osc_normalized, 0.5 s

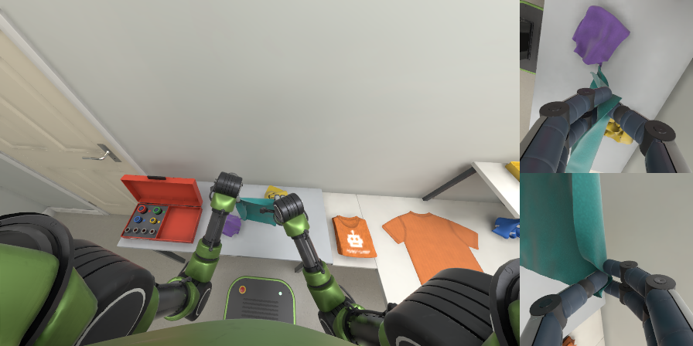R 467 -46 241, 75 8 -66, 66 1 75, 0, tips 0 -7 145, 12 5 147, -12 2 146. L 465 146 241, 0 -1 -100, 97 25 0, 0, tips 0 3 145, 12 -3 147, -12 -5 147. Base. Camera 106 7 941, 59 5 -81, 8 -100 0

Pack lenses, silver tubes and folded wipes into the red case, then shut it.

[-0.232, -0.139, -0.015, -0.013, 0.051, 0.002, 0.99, 0.000, 0.000, 0.000, 0.000, 0.000, 0.000, 0.000, 0.000, 0.000, -0.232, -0.141, -0.012, 0.000, 0.000, 0.000, 0.99, 0.000, 0.000, 0.000, 0.000, 0.000, 0.000, 0.000, 0.000, 0.000, 0.000, 0.000, 0.000]
